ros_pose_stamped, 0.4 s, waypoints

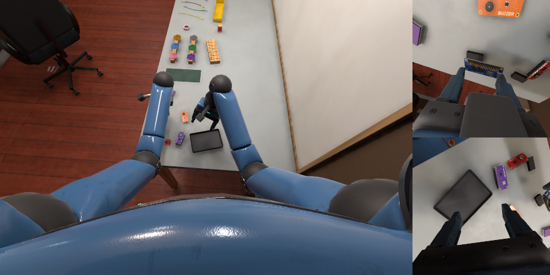R 491 -3 899, -8 29 -95, 42 88 23, 77. L 596 195 851, 8 26 -96, -100 -3 -9, 62. Camera 92 -2 1585, 43 -2 -90, -4 -100 0
right_pose: {position: {x: 0.4905, y: -0.0032, z: 0.8991}, orientation: {x: -0.206, y: -0.967, z: -0.133, w: 0.070}}
right_gripper: {position: 0.0770}
left_pose: {position: {x: 0.5964, y: 0.1950, z: 0.8506}, orientation: {x: -0.716, y: 0.685, z: 0.062, w: 0.121}}
left_gripper: {position: 0.0621}

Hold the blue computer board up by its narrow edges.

right_pose: {position: {x: 0.4764, y: 0.0393, z: 0.8972}, orientation: {x: -0.439, y: -0.827, z: -0.254, w: 0.244}}
left_pose: {position: {x: 0.5069, y: 0.1548, z: 0.8721}, orientation: {x: -0.760, y: 0.639, z: -0.004, w: 0.119}}
left_gripper: {position: 0.0500}
